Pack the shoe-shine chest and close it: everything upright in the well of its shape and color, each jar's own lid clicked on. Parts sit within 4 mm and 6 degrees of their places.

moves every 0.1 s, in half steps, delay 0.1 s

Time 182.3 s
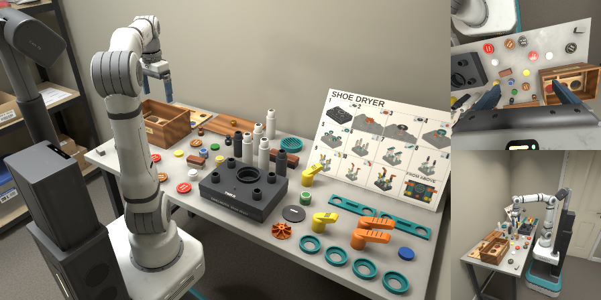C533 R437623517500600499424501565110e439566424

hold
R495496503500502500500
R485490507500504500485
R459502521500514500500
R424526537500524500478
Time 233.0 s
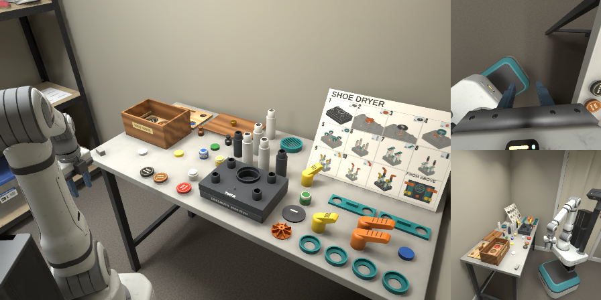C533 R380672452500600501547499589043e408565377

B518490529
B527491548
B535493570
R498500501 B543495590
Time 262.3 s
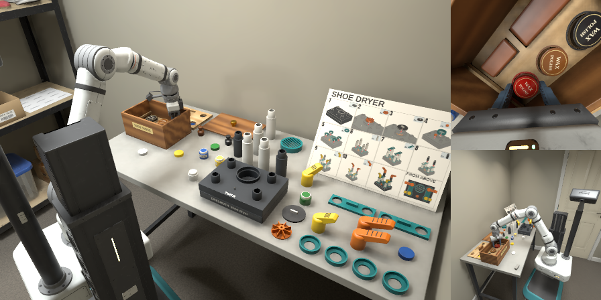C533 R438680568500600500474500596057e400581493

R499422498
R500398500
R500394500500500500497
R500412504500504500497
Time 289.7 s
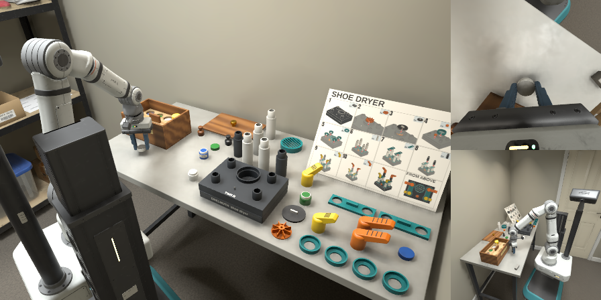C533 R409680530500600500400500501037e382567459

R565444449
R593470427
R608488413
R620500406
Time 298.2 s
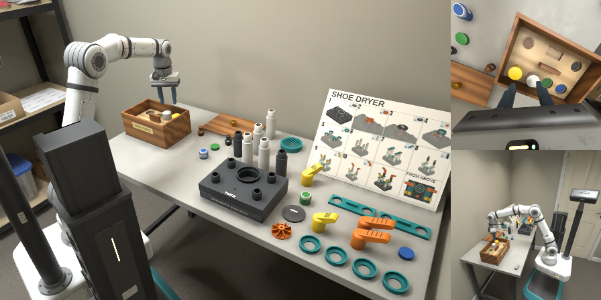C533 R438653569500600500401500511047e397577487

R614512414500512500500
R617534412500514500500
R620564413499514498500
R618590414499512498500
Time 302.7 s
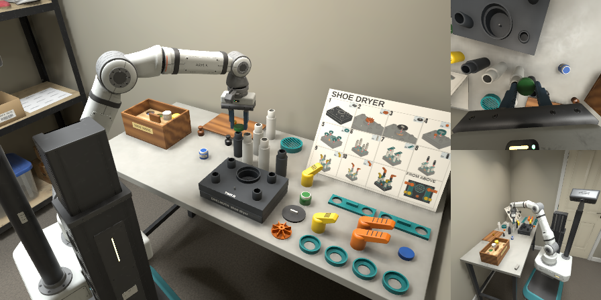C533 R511651502500600500404500526037e428582465

R600510387
R602526386
R602544386
R602562386
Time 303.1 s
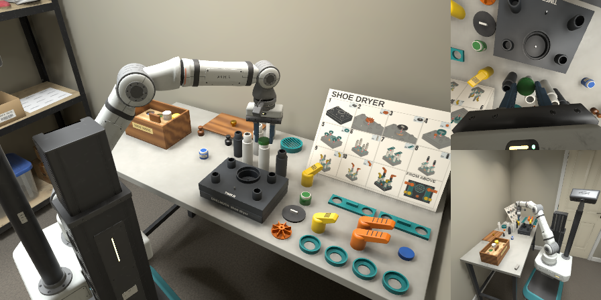C533 R532654479500600500404499526037e443592458

R599572390
R592572397
R579564410
R556542438
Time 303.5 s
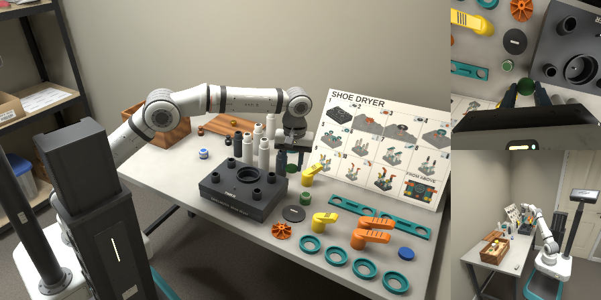C533 R550668457499600500404499526037e459610450

R531524467
R513508490
hold
R500500500
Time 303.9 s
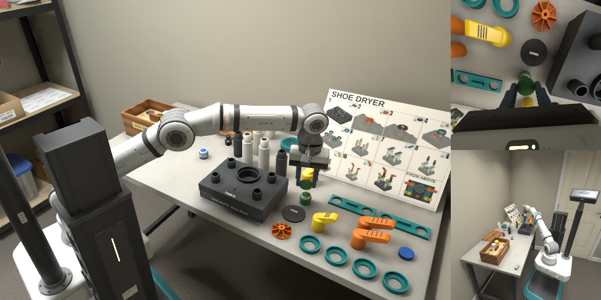C533 R556673451500600500404500526037e463616448

hold
hold
hold
R502520503
R506540506
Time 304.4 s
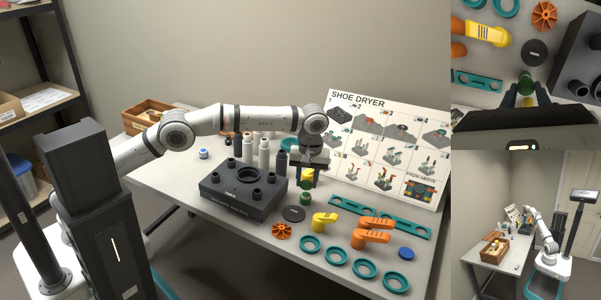C533 R556673451500600500404500526037e463616448

R506550506
R502542503
R498530501
R500524500
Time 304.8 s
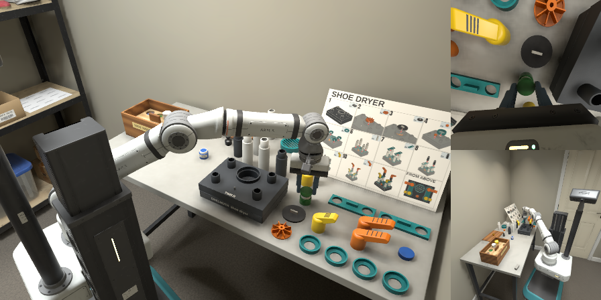C533 R557682452500600500404500526037e464617448

R500522500
R500522500
R500524500
R500520500
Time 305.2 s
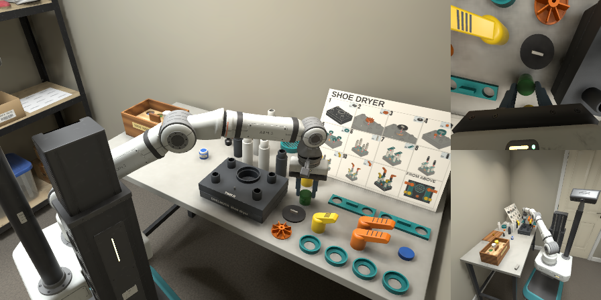C533 R557683452501600500404501526037e464617448

R500504500
R500486500
R500468500
R498456501
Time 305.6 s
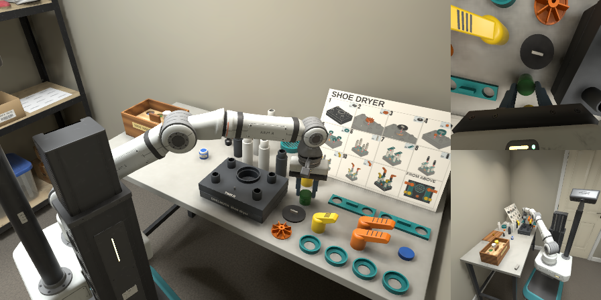C533 R557682452500600500404500526037e464617448

R500470500
R500488500
R500498500
hold
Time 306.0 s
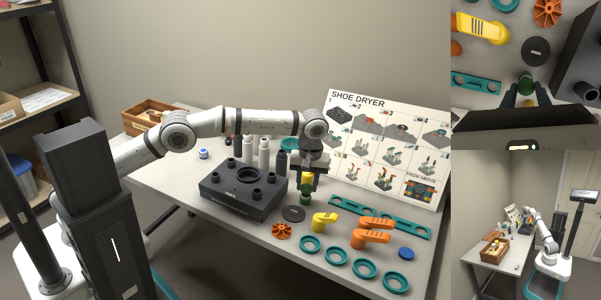C533 R557677451500600500404500526037e464617448

hold
R500512500
R498524501
R498528501
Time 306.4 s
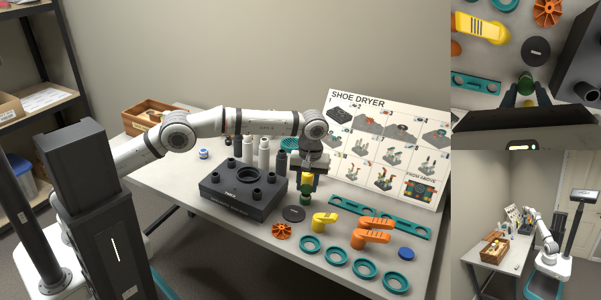C533 R557679452500600500404500526037e464617448

R498522501
R500518500
R500516500500500500510
R500510500500500500508
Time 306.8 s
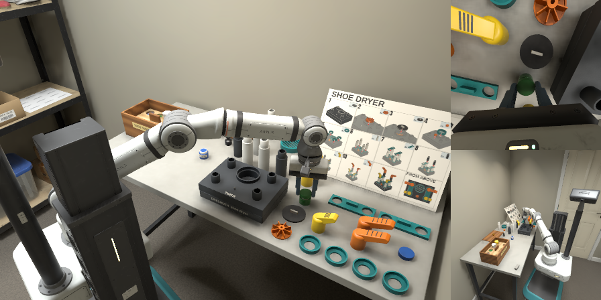C533 R557683452500600500404500526037e464617448

hold
hold
hold
hold
hold
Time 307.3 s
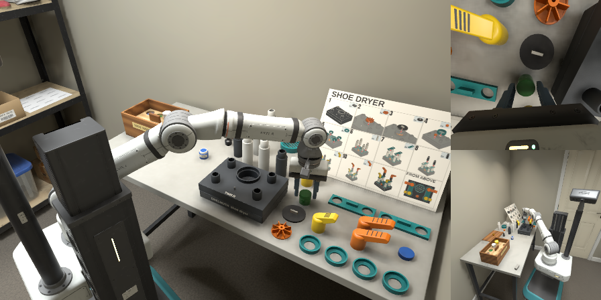C533 R557684452500600500404500526045e464617448

hold
R500482500
R500470500500500500473
R500472500
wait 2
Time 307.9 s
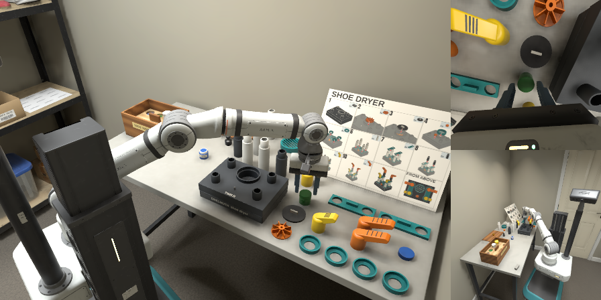C533 R557679452500600500404500526041e464617448

hold
hold
hold
R500508500
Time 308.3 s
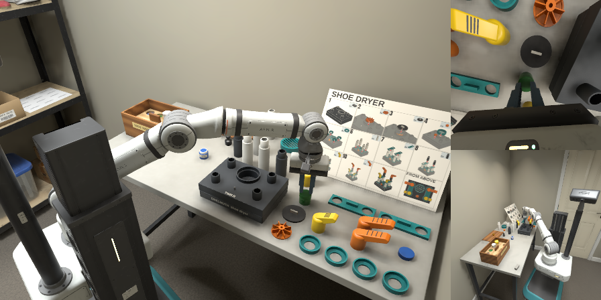C533 R557680452500600500404500526018e464617448

R500516500
R500522500
R500522500
R500530500
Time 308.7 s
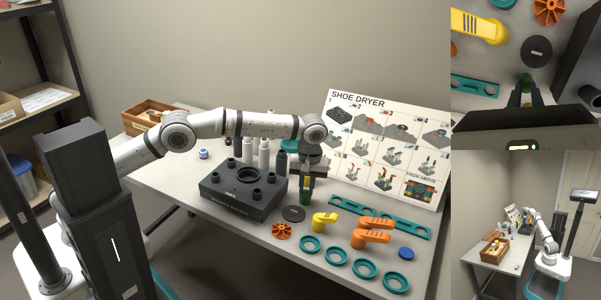C533 R557681452501600500404501526018e464617448

R500536500
R500536500
R500534500
R500522500
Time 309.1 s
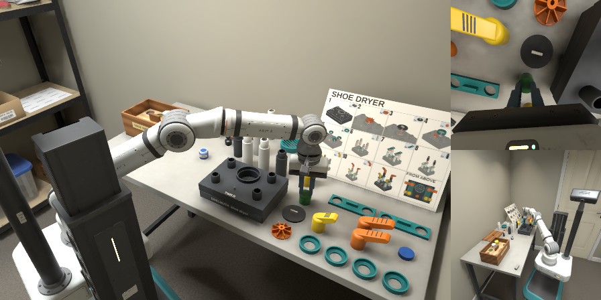C533 R557681452501600500404501526018e464617448

R500510500
R500498500
R500488500500500500529
R500486500
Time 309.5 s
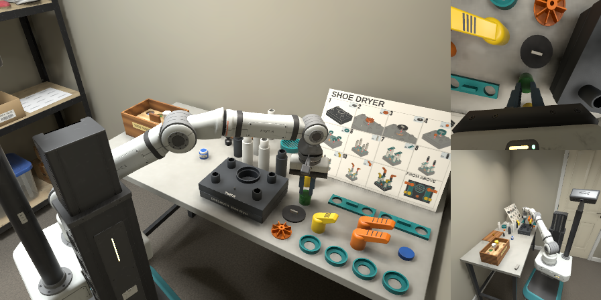C533 R557681452500600500404500526020e464617448

hold
hold
hold
R498500501
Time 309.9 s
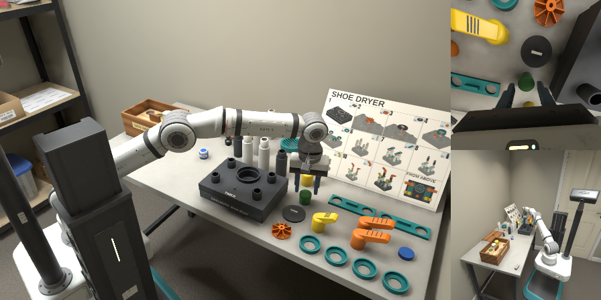C533 R557679451500600500404500526047e464617448

hold
R500508500
R500514500
R500520500
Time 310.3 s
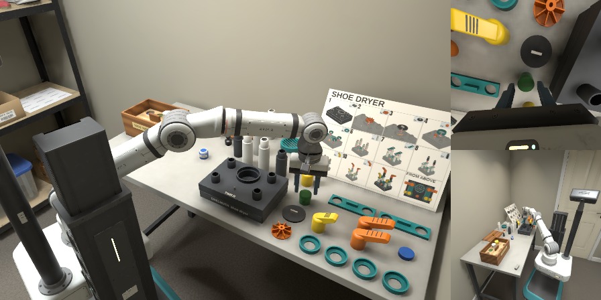C533 R557681452500600500404500526047e464617448

R500518500
R500512500
hold
hold
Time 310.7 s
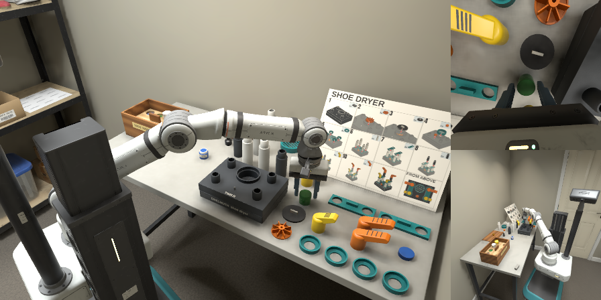C533 R557683451500600500404500526047e464617448

R500498500500500500478
R500500500
hold
hold
hold
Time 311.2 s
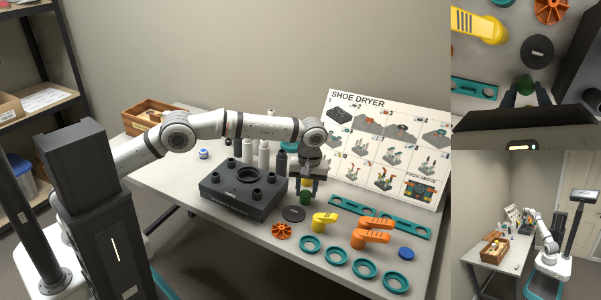C533 R557683451500600500404500526037e464617448

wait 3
R498486501
R498472501
R500464500
R500470500
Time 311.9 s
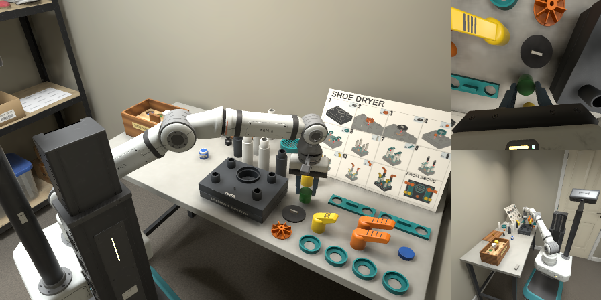C533 R557679452500600500404500526037e464616448

R500482500
hold
hold
hold
R500494500
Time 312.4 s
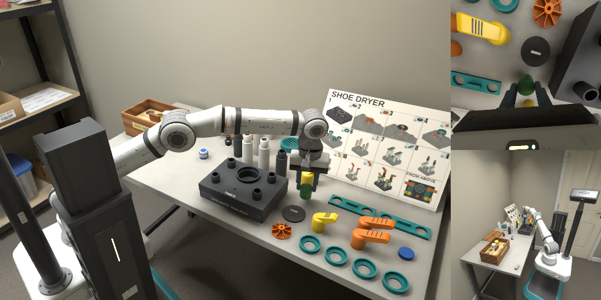C533 R557677451500600500404500526037e464616448

R500484500
R498460501
R493434507
R473412526500504500500
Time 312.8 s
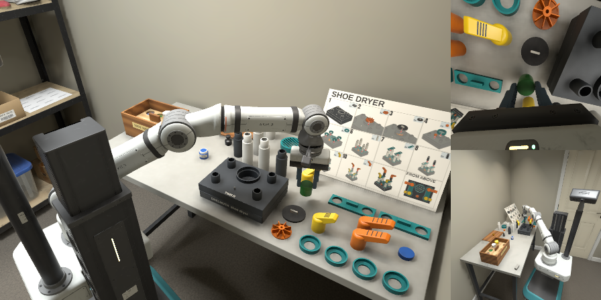C533 R557670452500600500404500526037e463616448

R451402546500508500500
R423402573500514500500
R403414590500518500500
R389442603501518502500
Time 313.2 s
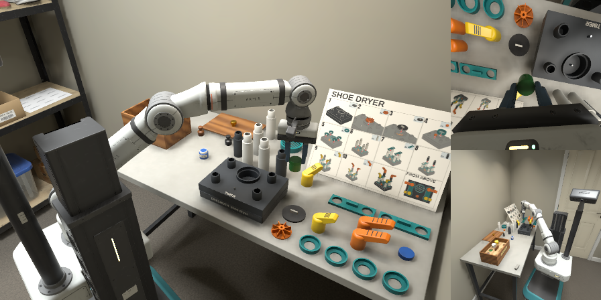C533 R543651465501600500406501535037e450599454

R386468605501518502500
R389488605501520502500
R389496605501520502500
R389498605501520502500
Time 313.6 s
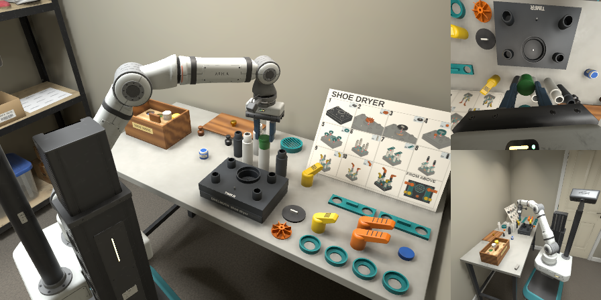C533 R521647486501600500412501547037e431583461

R389500605501520502500
R389500605500520500500
R389500605501520502500
R390502604501520502500
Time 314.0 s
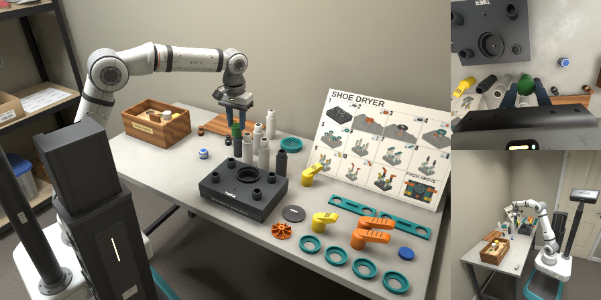C533 R498647507501600499419501559037e416576465

R390502604501520502500
R389504605501520502500
R389506605501518502500
R391508606503518501500
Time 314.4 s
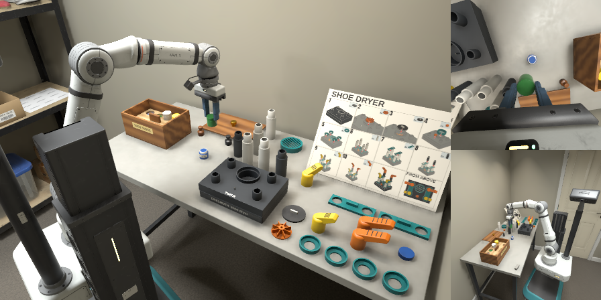C533 R476648528500600499428501569037e405573469

R390508607503520501500
R389508605501520502500
R389508605501520502500
R390510607501520502500
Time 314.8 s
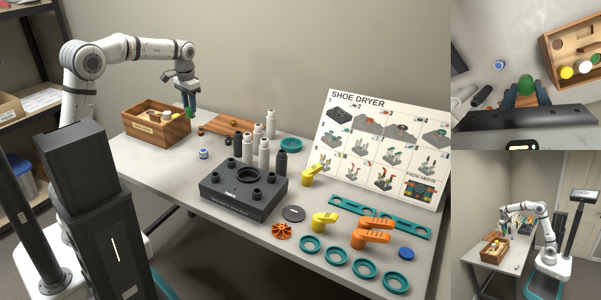C533 R454650549500600500438501579037e399573476

R390508607501520502500
R390508607501520502500
R391506606501520502500
R399504599501518502500
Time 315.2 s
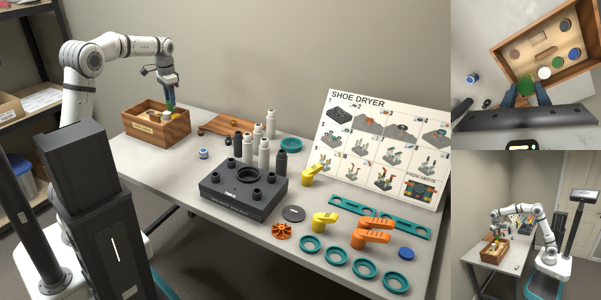C533 R432652569500600499450501587037e394576486

R412504586501514502500
R440502560503510501500
R466500532502506499500
R488500514
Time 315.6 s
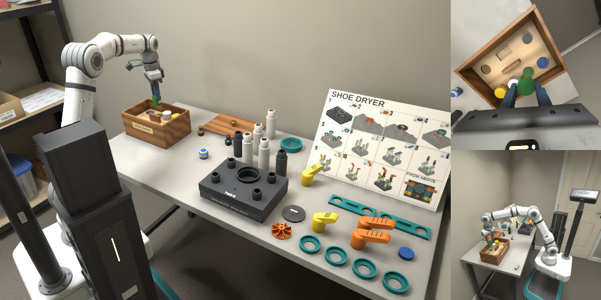C533 R419652582500600500457500590037e391579494

hold
hold
hold
R502498499
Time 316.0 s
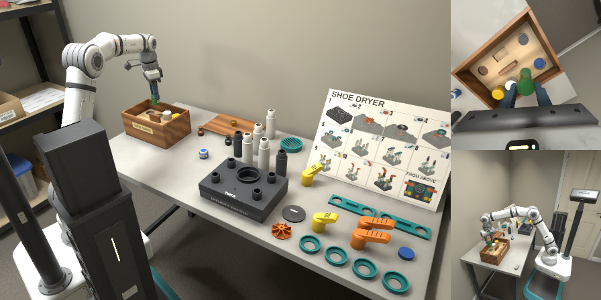C533 R418652583501600500457500590037e391580494

hold
hold
R502498499
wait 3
R500518500
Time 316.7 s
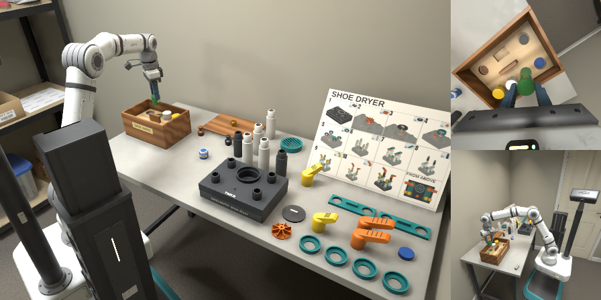C533 R418652583501600500457500590037e391579494

R500538500
R500558500
R500562500
R500554500
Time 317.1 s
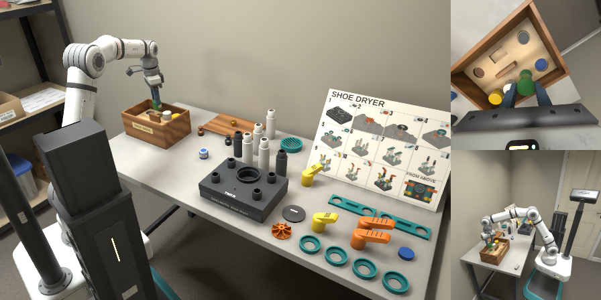C533 R418662583500600500457500590037e392580496

R500540500
R500528500
R502522499
hold
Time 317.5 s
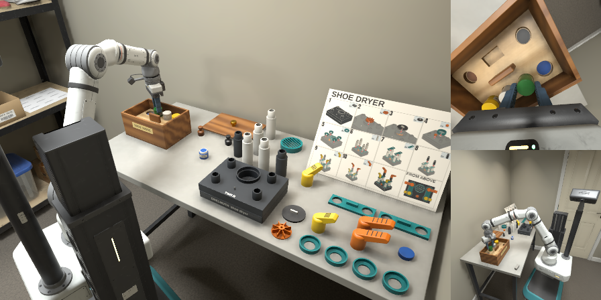C533 R418669583501600500457500590037e392582497

R500504500
hold
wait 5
R498500501
hold
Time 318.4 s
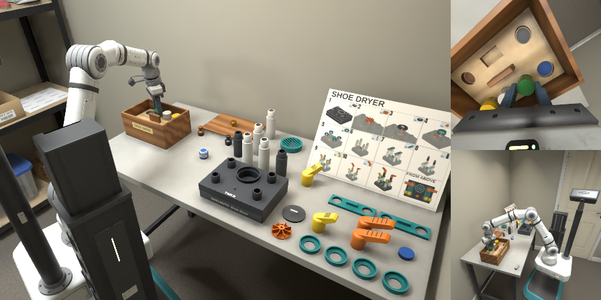C533 R418669583501600500457500590037e392582498

hold
hold
R500502500500500500510
R500502500500500500506
hold
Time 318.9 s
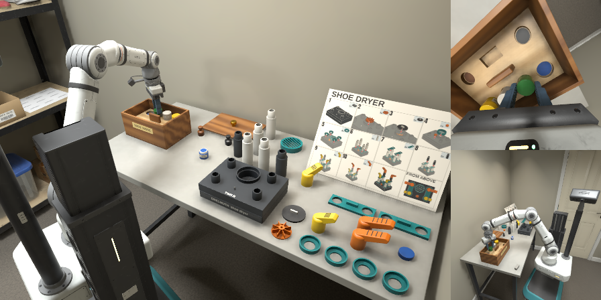C533 R418670583501600500457500590040e392582498

hold
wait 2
R502486499
R502470499
R502442499
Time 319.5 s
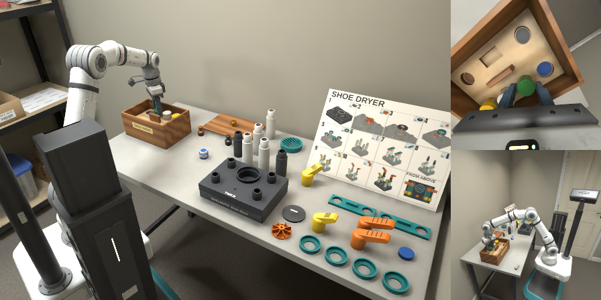C533 R418668583501600500457500590043e392581497

R505424497500502500500
R526428489500504500500
R555450478500510500495
R593476464498516501500
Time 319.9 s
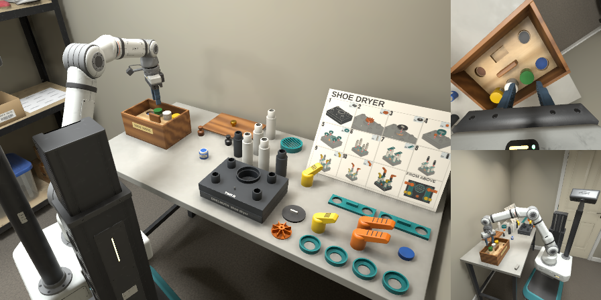C533 R422655581501600500459500591043e393579494

R623490453500520500491
R642500444500524500500
R643504443500524500500
R630522449500522500500
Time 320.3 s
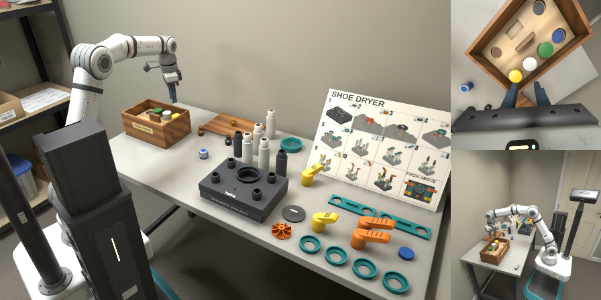C533 R446653572500600500472500596034e403580491

R609546457500518500500
R570572473499512498500
R537584487499506498500
R511572498
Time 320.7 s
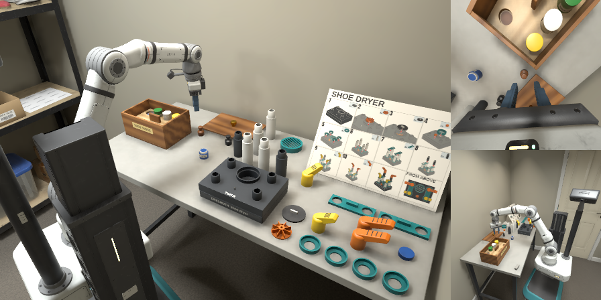C533 R465663564500600500483500599034e411584492

R502546499
R500520500
hold
hold
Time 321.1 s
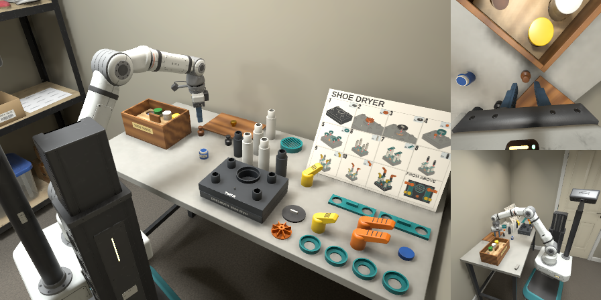C533 R466672564500600500483500599034e412585493

hold
R500524500
R500550500
R499556498
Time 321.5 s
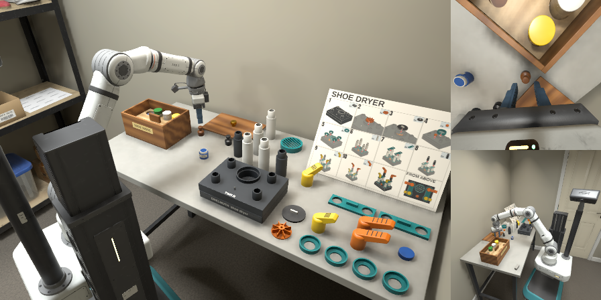C533 R466676564500600500483500599034e413586494

R499542498
R500524500
R500516500
hold
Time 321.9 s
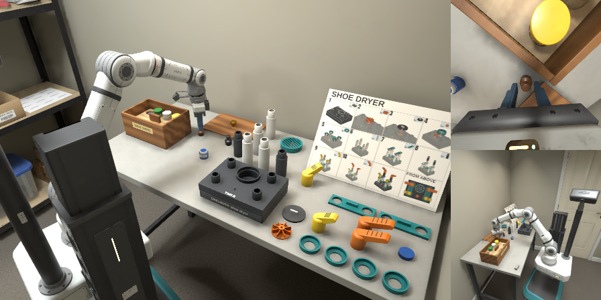C533 R466683564500600500483500599034e414587495

hold
hold
R500500500500500500475
hold
hold
